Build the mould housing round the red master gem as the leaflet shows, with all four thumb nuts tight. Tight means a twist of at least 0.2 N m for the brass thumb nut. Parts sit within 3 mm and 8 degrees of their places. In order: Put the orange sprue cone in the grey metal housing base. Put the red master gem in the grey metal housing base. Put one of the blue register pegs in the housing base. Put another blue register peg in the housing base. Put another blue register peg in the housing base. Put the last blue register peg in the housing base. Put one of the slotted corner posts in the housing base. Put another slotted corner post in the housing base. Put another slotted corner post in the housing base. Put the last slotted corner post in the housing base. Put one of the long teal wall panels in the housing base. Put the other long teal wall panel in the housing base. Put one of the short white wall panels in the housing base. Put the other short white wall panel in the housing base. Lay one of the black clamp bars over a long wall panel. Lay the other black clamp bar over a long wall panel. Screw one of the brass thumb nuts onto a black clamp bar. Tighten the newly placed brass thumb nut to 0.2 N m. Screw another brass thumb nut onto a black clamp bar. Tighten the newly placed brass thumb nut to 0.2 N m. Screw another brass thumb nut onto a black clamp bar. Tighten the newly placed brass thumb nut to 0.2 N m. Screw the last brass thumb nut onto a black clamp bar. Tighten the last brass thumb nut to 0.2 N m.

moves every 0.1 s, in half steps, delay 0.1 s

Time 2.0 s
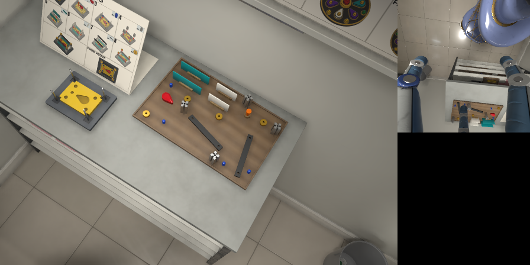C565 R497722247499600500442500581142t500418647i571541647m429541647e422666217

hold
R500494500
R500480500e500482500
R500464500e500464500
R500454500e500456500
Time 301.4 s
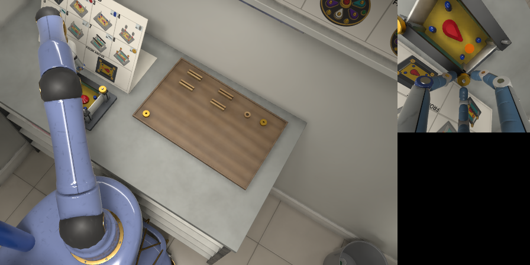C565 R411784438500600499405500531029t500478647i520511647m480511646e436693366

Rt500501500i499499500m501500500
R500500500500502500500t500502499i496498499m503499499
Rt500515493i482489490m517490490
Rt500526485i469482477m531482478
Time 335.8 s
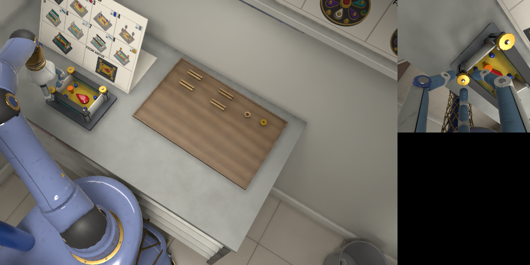C565 R398782417501600499598499479037t500474646i523514647m477513646e408682346

R500500500498394500500
R500498500500394502500
R500498498500394502500
R500500500500394500500
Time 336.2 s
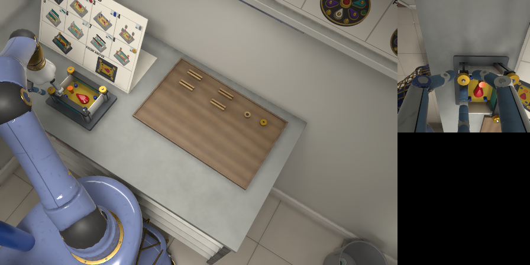C565 R398782417501600499582499557038t500473646i523514647m477513646e415680348

R500500500498394500500e519498509
R500500500498394500500
R500500500500394502500
R502498500500394502500
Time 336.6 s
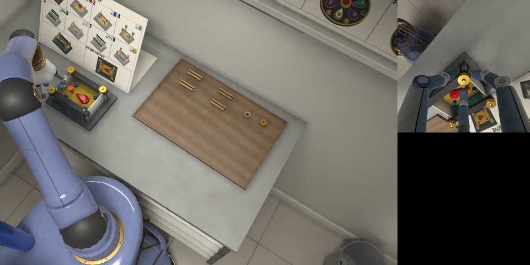C565 R398782417501600499525500597038t500473646i523514647m477513646e420679350

R502498500498394500500
R500500498498394500500
R498500500500394500500
R500500500500394500500
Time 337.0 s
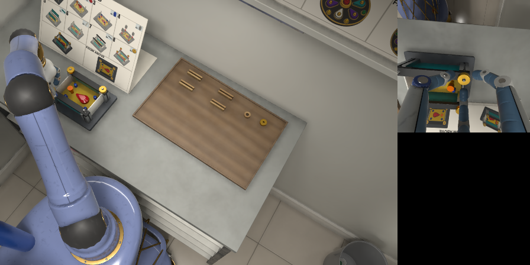C565 R398782417501600499446501584038t500473646i523514647m477513646e426679353

R500500500500394500500
R500500500500394502500
R500500498498394500500
R500498498500394500500
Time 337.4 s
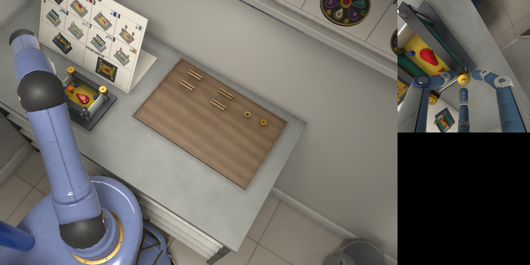C565 R398783417501600500400501508038t500473646i523514647m477513646e432680355

R500498500500394500500e521504509
R502500500500396500500
R500500500500394502500
R500500500500392502500
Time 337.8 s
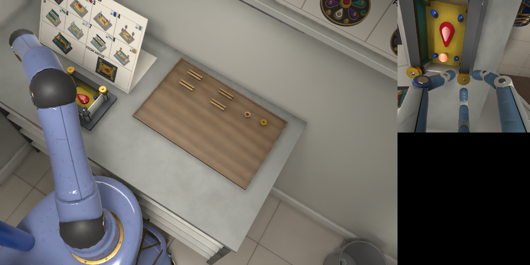C565 R398782417501600500426501433038t500473646i523514647m477513646e437681358

R500500500500394500500
R500500500500394500500
R500500500500402500500
R500498500500440500500
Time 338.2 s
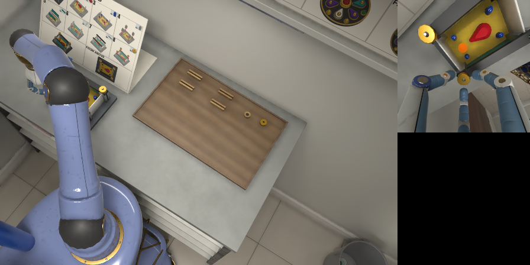C565 R398783417501600499499499400038t500473646i523514647m477513646e443684361

R500498498500480500500
hold
R500500500
Rt500502500i497498500m502499500
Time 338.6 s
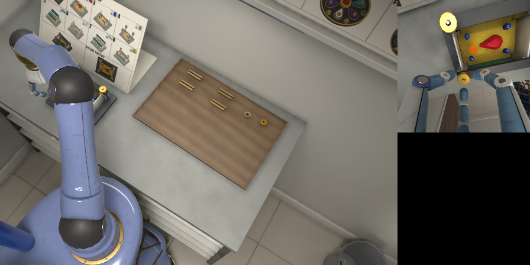C565 R398782417501600499526499403038t500473646i523514647m477513646e445684362

R500502500t500504500i496497500m504498500
R500504500t500504500i495497500
R500506500500502500500t500504500i495497500m504498500
R500506500500506500500t500504500m504498500
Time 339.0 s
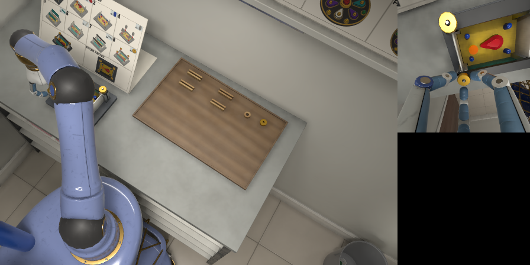C565 R398783417501600499526499403030t500476646i520511647m480512646e445685362

R500504498500518500500t500504500m504498500
R500502500500536500500t500502499i495497497m504498498
R500500500500566500500t500508496i487493493m511493494
R500500500500594500500t500510495i484492491m513491492
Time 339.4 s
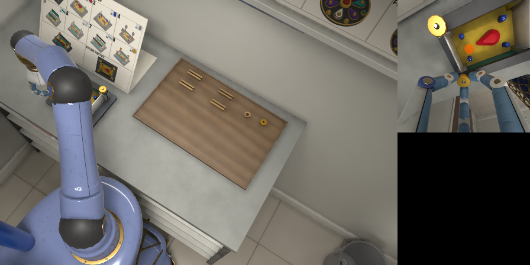C565 R398784417501600499504499400023t500480646i517509646m484511646e444685362

R500498500500606500500t500512494i481491490m515489491
R500498500500608500500t500516492i477488486m520487487e468486483
R500498500500608498500t500519490i473486482m524485484
R500498500500608498500m524485483
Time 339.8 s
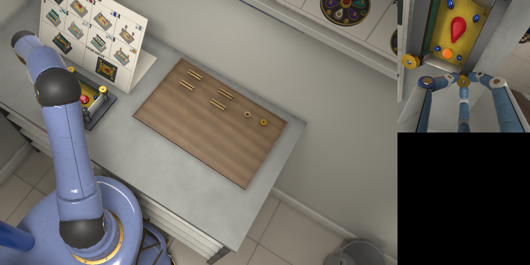C565 R398784417500600499438499421020t500481645i516508646m484510645e438682359

R500498502500608500500
R500498500500608500500m523485484
R500498500500608498500i474487483
R502498500500610498500
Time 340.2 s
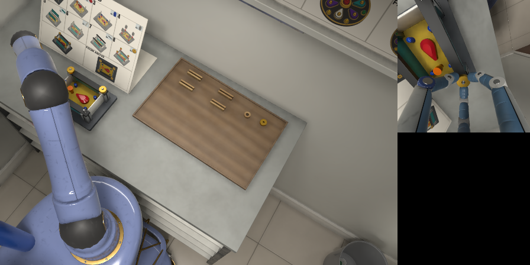C565 R398784417500600499400501503020t500481645i515508645m485509645e432681356

R502496500500610500500
R502496500500608500500
R502498500500606498500
R502498500502608498500
